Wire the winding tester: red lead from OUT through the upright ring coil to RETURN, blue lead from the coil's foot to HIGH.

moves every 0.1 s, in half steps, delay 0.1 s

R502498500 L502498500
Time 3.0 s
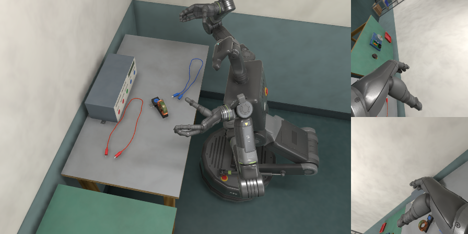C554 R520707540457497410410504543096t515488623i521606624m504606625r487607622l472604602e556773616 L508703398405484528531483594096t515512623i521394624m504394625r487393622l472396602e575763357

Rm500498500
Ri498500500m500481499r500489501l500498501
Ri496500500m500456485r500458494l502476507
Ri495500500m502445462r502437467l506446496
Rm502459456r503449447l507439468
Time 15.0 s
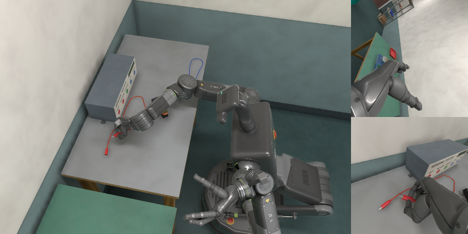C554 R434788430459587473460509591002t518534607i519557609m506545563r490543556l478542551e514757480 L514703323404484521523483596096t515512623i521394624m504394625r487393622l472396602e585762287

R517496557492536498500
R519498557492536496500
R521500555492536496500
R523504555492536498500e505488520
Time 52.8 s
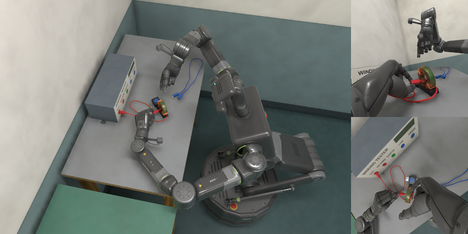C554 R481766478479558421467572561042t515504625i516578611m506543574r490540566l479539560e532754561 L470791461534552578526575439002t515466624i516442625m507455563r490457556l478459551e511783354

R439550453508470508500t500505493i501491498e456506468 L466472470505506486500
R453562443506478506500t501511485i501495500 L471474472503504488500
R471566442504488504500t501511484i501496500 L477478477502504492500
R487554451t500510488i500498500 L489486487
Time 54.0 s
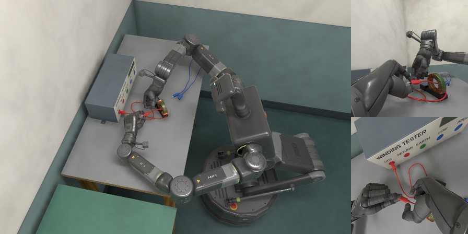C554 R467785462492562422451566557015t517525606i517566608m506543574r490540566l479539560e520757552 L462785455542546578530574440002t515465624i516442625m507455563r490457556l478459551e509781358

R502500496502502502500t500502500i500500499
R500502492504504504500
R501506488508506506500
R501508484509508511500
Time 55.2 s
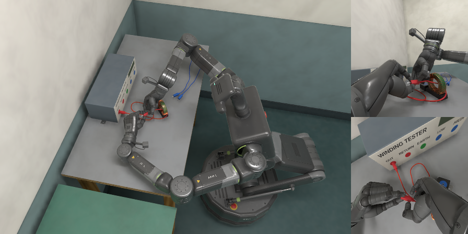C554 R466789457482567428450557566013t517527606i517566607m506543574r490540566l479539560e516754547 L462785455542546578530574440002t515465624i516442625m507455563r490457556l478459551e509781358

Rt500504500i500495500
Ri501495500
Rt500502500i501495500
Rt500502500i501495500 Lt499491498
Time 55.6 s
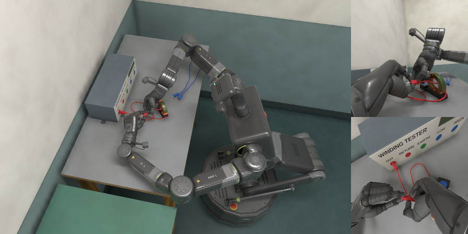C554 R466789457482567428450557566005t517532606i518560608m507543574r490540566l479539560e516754547 L462785455542546578530574440002t515465624i516442625m507455563r490457556l478459551e509781358

Rt500503500i500495500
Rt500502500i500499500
Rt501502498i501496497m500500499r500500499l500500499
Rt501506496i502493495m500500497r500500497l500500498
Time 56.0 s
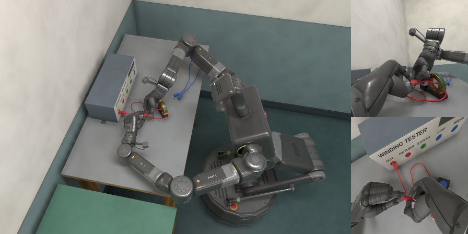C554 R466789457482567428450557566002t517533607i518558609m507543574r490540566l479539560e516754547 L462785455542546578530574440002t513465624i516442625m507455563r490457556l478459551e509781358

Rt501510494i502490493l501500497
Ri502490494m500500497r500500497
Rt501511495i502489494m500500497r500500497l501501497
Rm500500497
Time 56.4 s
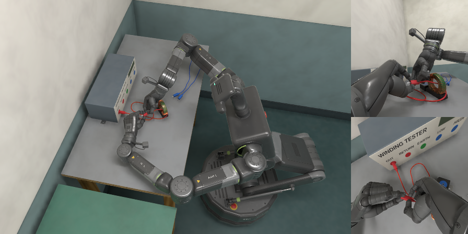C554 R466789458482567428450557566002t518534606i520557608m507544571r490540562l479539557e516754547 L462785455542546578530574440002t513465624i516442625m507455563r490457556l478459551e509781358

Rm500500497r500500497l500500498 Lt502490497
Ri498488494m500500497r500501497l500500498 Lt502488496i502510497
Lt502486495i502512496
Ri497488493m500500497r500501498l500501498 Lt502484494i502514495
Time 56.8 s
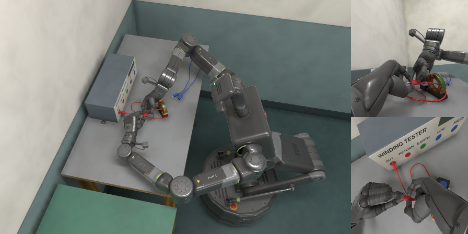C554 R466789458482567428451557566001t517535606i525557609m507544567r490540559l479540554e516754547 L462785454542546578530574440002t514465624i516442625m507455563r490457556l478459551e509781358

Lt502482493i502516494
Lt503479492i503516493
Rt501508496i496495498m500501498r500501499l500501499 Li503517493
Rt501504498i497498500 Lt504487496i502512496
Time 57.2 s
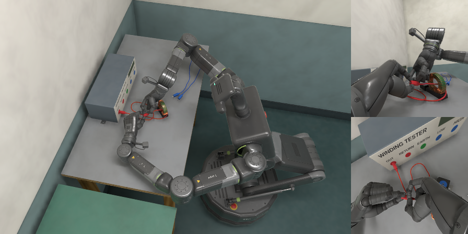C554 R466788457482567428450557566000t517539604i523549604m507544564r490541557l478540552e516754547 L462786455542546578530574440001t512464623i516443625m507455563r490457556l478459551e509781358

Rt500496502i497502503m500500510r500499509l501498508 Lt504492498i500507498
Rt501501501i500499501r500499508l501498507 Lt505490497i501509497
Rt502506498i501496498m500500506r500500504l500499504 Lt505488496i502512496
Rt502514493i502490494m500500498r500501498l500501498 Lt502494498i501506498
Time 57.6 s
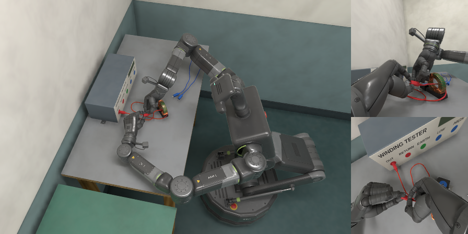C554 R466788458482567428450557566000t517538606i520550606m507543572r490540564l479539558e516754547 L462786454542546578530574440002t513465624i516442626m507455563r490457556l478459551e509781358

Rt502514492i502490493 L502496498t499500500i500500499
Rt501510495i501492495m500500497r500500497l501501498 Lt500501500i500499500
Rt502510495m500500497l500501498 L500496496t500501500i500498500
Ri502491495r499501498 Lt501502500i500498500
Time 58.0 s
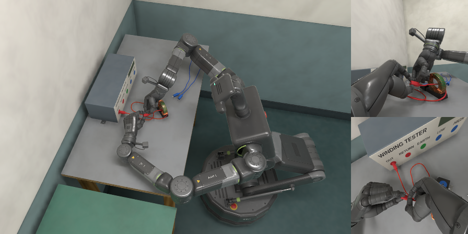C554 R466789458482567428450557566000t517540605i520550606m507544569r491541561l479540555e516754547 L462785454542546578530574440004t512467624i516441625m507455563r490457556l478459551e509781358

Rt502511494i502490494m500500498 L502496498t500502500i499497500
Rt502512493l500500499 L499492490t501505500i499494500m500501504r500501504l500500502
Rt502513493i502489493r500500499 L493486482t502505500r500501503l500501503
Rt502514492 L495490486t503504500m500501508r500502507l501502506
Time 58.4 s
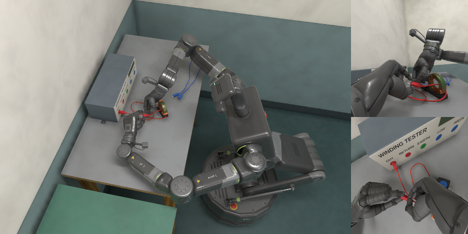C554 R466789458482567428450557566000t517540606i520550607m507544566r490542560l478541554e516754547 L461784453542546578530574440010t512471624i515436625m507456565r490458557l478459552e509780358

Ri503487492m500501499r500500499 Lt502501500m500500505r500501504
Rt503515491i503487491l500500499 Lt501499500m500499504l500500503
Rt503516490i503486490r500501499 L502496498m500500502r500500502l500500502
Rt503515491i503488491m500500499r500501498l500501499 L502496498m500500502l500500502
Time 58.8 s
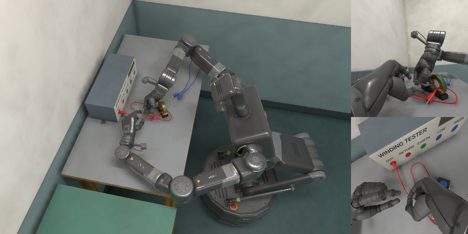C554 R466789457482567428450557566000t517540606i519550607m507545565r490542559l478541553e516754547 L460784452542546578530574440013t515473624i515434625m507456571r490459562l478460557e509780358

Rt502510494i502492494m500500497r500501497l500501498 Lm499500502r500500502
Rt501505497i501497497 Lm499500502r500500502
Rt501501499i501500500
R504488504t500499499i500503500 L506496500498500500500m500500502
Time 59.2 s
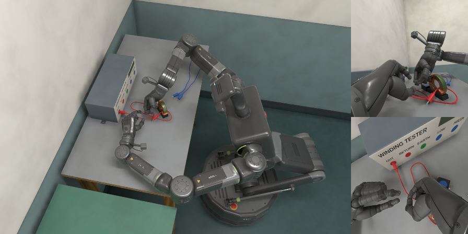C554 R466789457482567428450557566000t517540606i520550607m507545563r490543556l478542551e516754547 L460784452542546578530574440013t515472624i515434625m506456573r490459565l478460559e509780358

R505472514t500493500i499509501m500499505r500498503l501499503 L508494502492498498500m500500501r500501501
R505448524t500488501i498515500m499499509r500497506l501498506 L510494505484496493500
R502426530t500488501i498514501m499499507r500498509l501498507 L512498509476496491500
R498412532m500500506 L513500511471496488500
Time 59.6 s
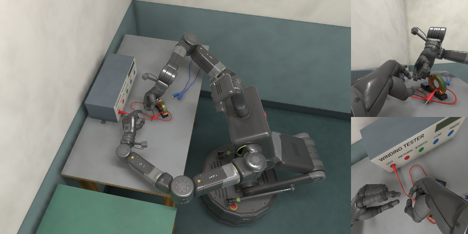C554 R467783460482567428450557566002t517534606i519559608m507543567r490541559l478540554e518753549 L461783452542550576533570436013t515472624i515434625m506456574r490460566l479460559e510777356

R496410528t500497500i499503500m500500504l501499503 L515502511469496488500
R497424522r500500502l500500502e510474495 L515504511469496488500
R497446514i500499500l500500501e506480494 L515506511467494488500
R500470508t500501500i500499500e502490496 L515508511467494488500
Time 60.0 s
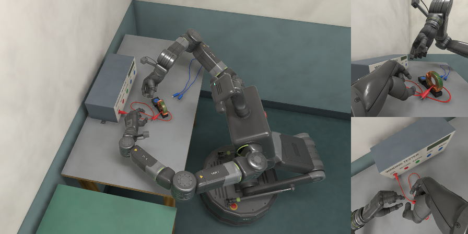C554 R466764467482567428450557566014t517527607i517567608m506543574r490540566l479539559e522747549 L464785455546563563542547422012t515472624i515434625m506456574r490460566l479460559e511764358

R502486502 L515508513469494488500
L515512513469496488500
L515512513469496488500
L517514513469494488500
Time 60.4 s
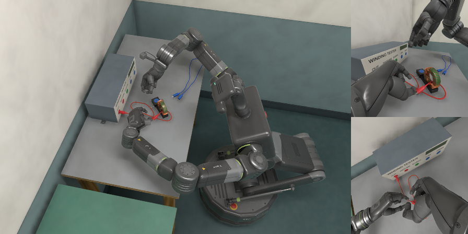C554 R466762468482567428450557566013t517527607i517567608m506543574r490540566l479539560e522746549 L467788457550572548548524415012t515472624i515434625m506456574r490460566l479460559e512753363

L519516513469494488500
L521518513474496491500
L519518511484498495500
L516514507492500498500
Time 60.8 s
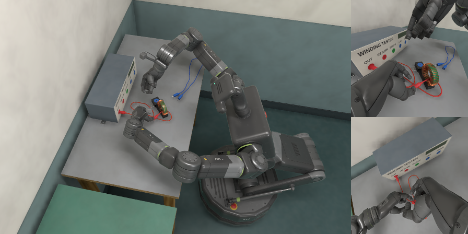C554 R466762468482567428450557566013t517527607i517567608m506543574r490540566l479539560e522746549 L471793460554577535552502415012t515472624i515434625m506456574r490460566l479460559e513747369

hold
hold
L502498498
L506502500502496504500
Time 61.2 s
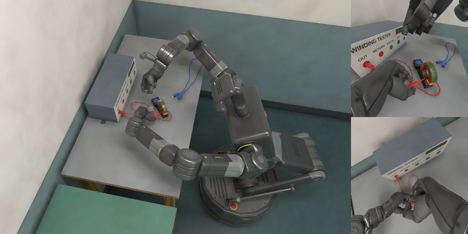C554 R466762468482567428450557566013t517527607i517567608m506543574r490540566l479539560e522746549 L472794460555577533552500415012t515472624i515434625m506456574r490460566l479460559e513746370

L512508501504494506500
L514510503503492510500
L514512505505490512500
L514512505503492510500
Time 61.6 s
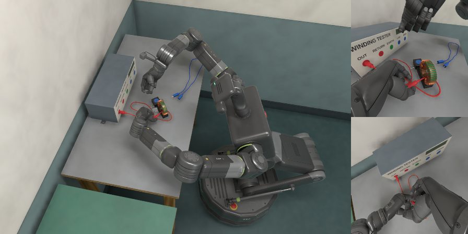C554 R466762468482567428450557566013t517527607i517567608m506543574r490540566l479539560e522746549 L474797461547579538557506418012t515472624i515434625m506456574r490460566l479460559e515745366

L514512503502494506500
L508506502
hold
hold
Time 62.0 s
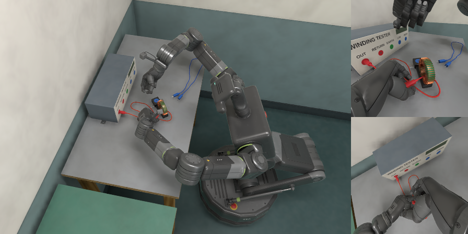C554 R466762468482567428450557566013t517527607i517567608m506543574r490540566l479539560e522746549 L475799462544580540559508420012t515472624i515434625m506456574r490460566l479460559e515744364

Lt500499501i500503500
Lt500496500i500505500
Li500505500
Lt500495500i500506500
Lt500496500i500506500
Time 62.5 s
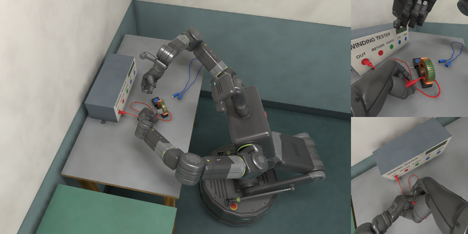C554 R466762468482567428450557566013t517527607i517567608m506543574r490540566l479539560e522746549 L475799462544580540559508419007t515469624i515438626m506456574r490460566l479460559e515744364

Lt500496500i501506500
Lt501500500
Lt501492498i502510497m500500499r500500499
Lt502483495i503517494m500500497r500500497l500500498
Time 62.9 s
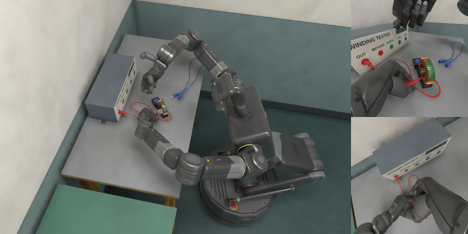C554 R466762468482567428450557566013t517527607i517567608m506543574r490540566l479539560e522746549 L475799462544580540559508419003t515468625i516442626m506456574r490460566l479460559e515744364

Lt502478492i504522490l501500497
Li503521491m500500497r500500497
Lt502479492m500500497r500500497l501499498
Lm500500497r500500497l500500498
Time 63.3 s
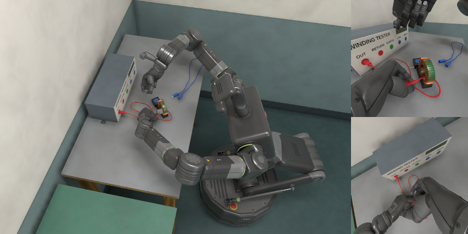C554 R466762468482567428450557566013t517527607i517567608m506543574r490540566l479539560e522746549 L475799462544580540559508419001t515466624i517444626m506456571r490460563l479460557e515744364

Lm500500497r500500497l500500498
hold
Lm500500497r500500497l500499498
hold
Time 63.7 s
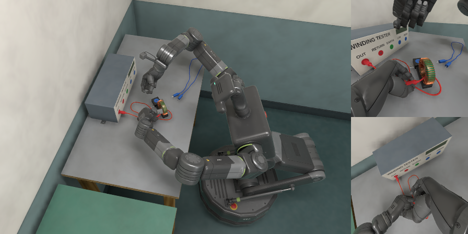C554 R466762468482567428450557566013t517527607i517567608m506543574r490540566l479539560e522746549 L475799462544580540559508420000t515465624i521444626m506456567r491460560l479460554e515744364

Lm500500497r499499498l500499498
hold
Lm500499498l500499498
Lr500499499
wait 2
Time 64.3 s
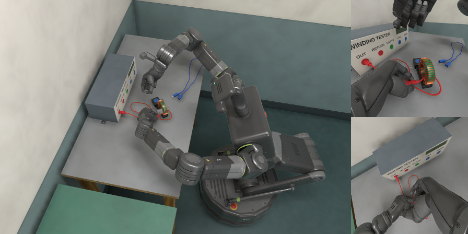C554 R466762468482567428450557566013t517527607i517567608m506543574r490540566l479539560e522746549 L475799462544580540559508420000t514465624i521444626m506455563r490459557l478458551e515744364

Lr500498499
L504498496
L509494482500500502500
L512492469496500506500
L508490462489500511500
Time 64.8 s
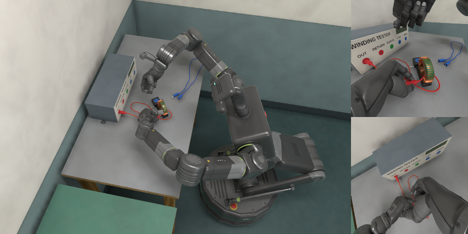C554 R465762468482567428450557566013t517527607i517567608m506543574r490540566l479539560e522746549 L476799460543581540559508420000t514465624i521444626m506455563r490457556l478458551e516744363

L504490464483498517500
L498492470479498521500
L491496473477498523500
L487500477475498525500
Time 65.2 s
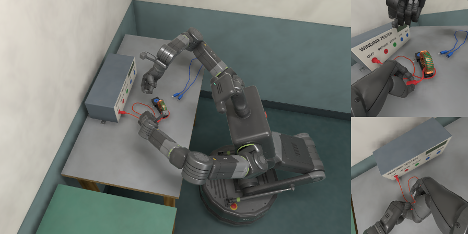C554 R466762468482567428450557566013t517527607i517567608m506543574r490540566l479539560e522746549 L475798452530592527559504420000t514465624i521444626m506455563r490457556l478458551e523733362

L483500481475498525500
L481502483477498525500
L479506483479498521500
L479510483485498515500
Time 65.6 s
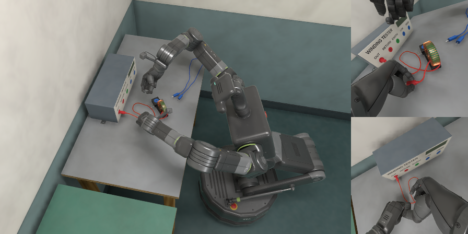C554 R466762468482567428450557566013t517527607i517567608m506543574r490540566l479539560e522746549 L471799448515598512560501420000t514464624i521444626m506455563r490457556l478458551e527726368

L481512485491500510500
L489508489496500506500
hold
hold
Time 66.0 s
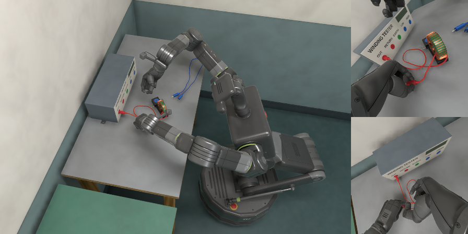C554 R466762468482567428450557566013t517527607i517567608m506543574r490540566l479539560e522746549 L467801446508599507561500420000t514464624i522444626m506455563r490457556l478458551e528724371

hold
Lt502490497i498512495
L502500498t501500500i500501500
L502498498t500501500i500499500
Lt500501500i501499500
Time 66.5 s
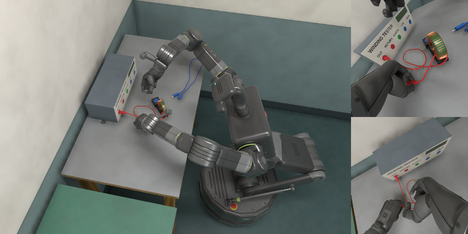C554 R466762468482567428450557566013t517527607i517567608m506543574r490540566l479539560e522746549 L467801446508599506561500420003t514466624i521442627m506455563r490457556l478458551e528724372

Lt500502500i501498500
R502500496 L504492496t500502500i500497500m500500501
R505514488 L505476490t500507500i498491499m500501504r500501502l500501501
R511530479502500500500 L505458480t501506500i496492499m500500506r500502506l500502505
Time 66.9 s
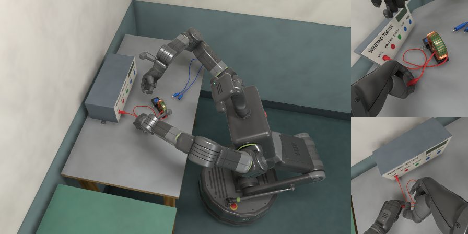C554 R466763467482567428450557566013t517527607i517567608m506543574r490540566l479539560e522747549 L467799445508599506561500420007t514469624i521438626m506456565r490457556l478458551e529723371

R528542463510504503500 L511444453t501503500i495495499m500500506r500501505l500502504
R543548452518508505500 L518442425i497499500m500500506r500501503l501501506
R547540451526512505500 L523448405i497501500m500501505r500500502
R540526456530514506500 L528458397i499501500m500500502r500500502l501501504e539512410
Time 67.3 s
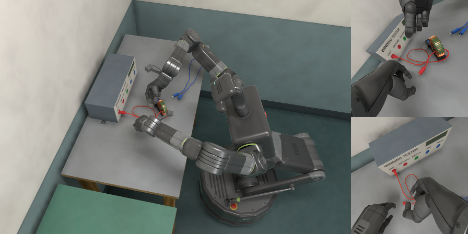C554 R472772460477573435452550572013t517527607i517567608m506543574r490540566l479539560e519745545 L469789434508599507561501420013t515472624i517433626m506456571r490459561l478460556e535721363

R528518463532514508500 L530466397i499501500m500500502r500500502l500500502e536532398
R520520467532514508500 L530472397r500500502e534548398
R508522470532514508500e485464417 L530476397r500500502l500500501e533556402
R498524472530514508500 L530478395i499500500r500500502e535562410
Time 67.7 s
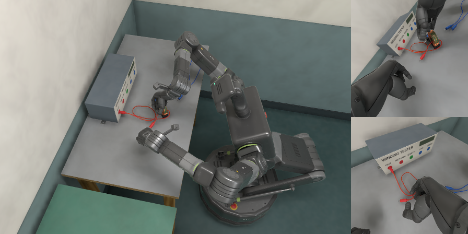C554 R477778453467584457458528586013t517527607i517567608m506543574r490540566l479539560e515737530 L475782411508599507561501420012t515472624i516434626m506456574r490459564l478461559e544726342

R488534471530514508500 L530476395e535568418
R478552471530514506500e481490405 L530478397r500501501e532574428
R467566476526512505500e485496413 L530478399e533570440
R465570482518508505500e482514433 L527478405e532550456
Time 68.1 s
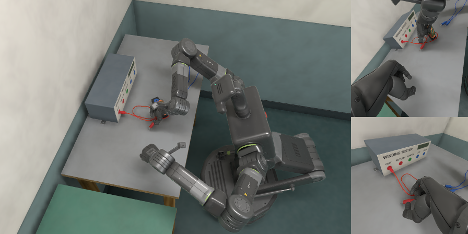C554 R472787447460589480467506594013t517527607i517567608m506543574r490540566l479539560e511732511 L481778388508599507561501420012t515472624i515434626m506456574r490460566l479461560e553740323

R474560493508504502500 L522478429e524534473
R488540499 L514480457e511524485
R498520502500500500500 L507488482
L504494496
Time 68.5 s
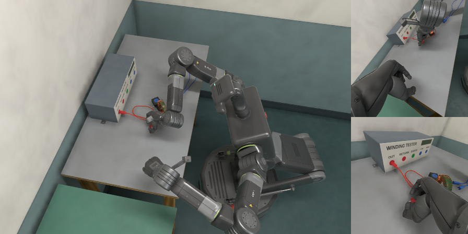C554 R467799446458590487470500595013t517527607i517567608m506543574r490540566l479539560e508736501 L485774374508599507561501420012t515472624i515434626m506456574r490460566l479461560e559750315

hold
R500498502
hold
hold
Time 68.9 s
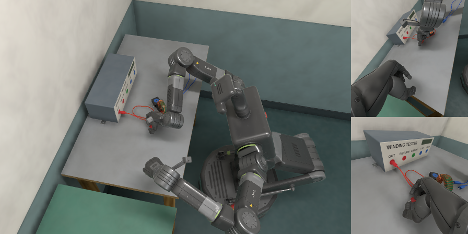C554 R467800445458590487469500595013t517527607i517567608m506543574r490540566l479539560e507736501 L485774374508599507560500420012t515472624i515434626m506456574r490460566l479461560e559750315

R502498504 L500498504
R502498506 L500496506
hold
hold
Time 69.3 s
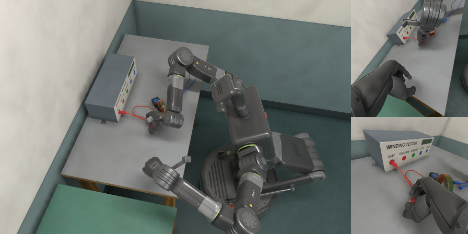C554 R467800446458590487469500595013t517527607i517567608m506543574r490540566l479539560e507736501 L485774374508599507560500420012t515472624i515434626m506456574r490460566l479461560e559750315

hold
R504496506500494498500
R507496510502488496500
R509496513504478494500
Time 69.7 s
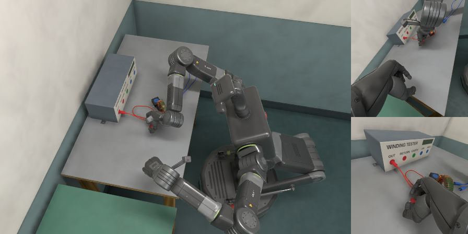C554 R468799447460590486465500594013t517527607i517567608m506543574r490540566l479539560e508736504 L485774374508599507560500420012t515472624i515434626m506456574r490460566l479461560e559750315

R507494512506472494500
R507492512506468492500
R505492510507468490500
R505494510507466490500
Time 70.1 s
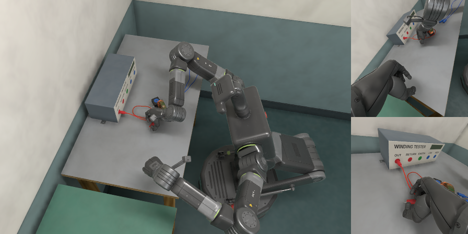C554 R469799449468593482447498585013t517527607i517567608m506543574r490540566l479539560e509735509 L485774374508599507560500420012t515472624i515434626m506456574r490460566l479461560e559750315

R505496510506466492500
R505496510506468492500
R505496510507468490500
R505498510507468490500e508504533
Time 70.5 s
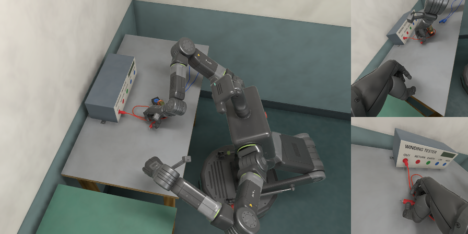C554 R470798450479596480428498570013t517527607i517567608m506543574r490540566l479539560e510736517 L485774374508599507560500420012t515472624i515434626m506456574r490460566l479461560e559750315

R506500508506470492500e508502529
R504502506504478494500
R504504504502486496500
hold
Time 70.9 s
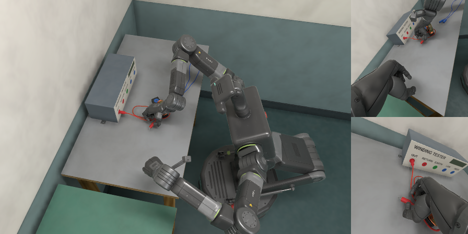C554 R471799452488598481415500553013t517527607i517567608m506543574r490540566l479539560e512737524 L485774374508599507560500420012t515472624i515434626m506456574r490460566l479461560e559750315

R502500502500498500500
hold
L504498502
hold
L502498502
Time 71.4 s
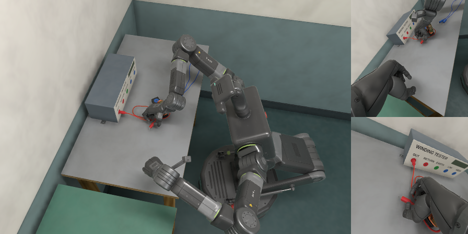C554 R471799452488598481415500552013t517527607i517567608m506543574r490540566l479539560e512737524 L485774374508599507560500420012t515472624i515434626m506456574r490460566l479461560e559750315

R502504502500504500500
R502510502500510500500
R502514500502514500500
R502514500502516498500
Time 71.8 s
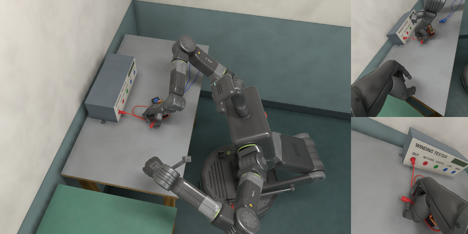C554 R471801452488598482418500557013t517527607i517567608m506543574r490540566l479539560e511737522 L485774374508599507560500420012t515472624i515434626m506456574r490460566l479461560e559750315

R502516500500514498500
R502516502500508500500
hold
hold
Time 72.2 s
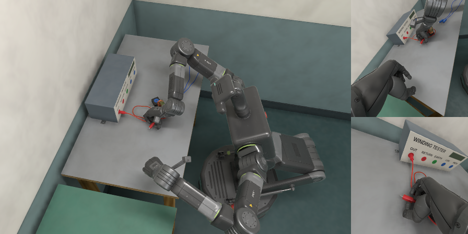C554 R472805452487598484422500563013t517527607i517567608m506543574r490540566l479539560e509738519 L485774374508599507560500420012t515472624i515434626m506456574r490460566l479461560e559750315

hold
Rt501504500i501495500
hold
Ri500495500
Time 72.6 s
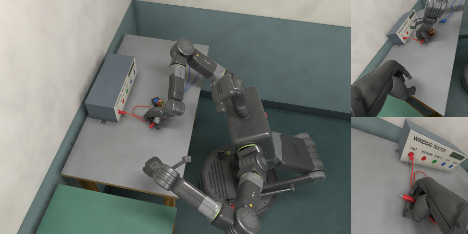C554 R472805452487598484422500563010t517529607i518564608m506543574r490540566l479539560e509738519 L485774374508599507560500420012t515472624i515434626m506456574r490460566l479461560e559750315

Rt500502500i500495500
Rt500502500i501495500
Rt500502500i501494500
Rt500503500i501494500
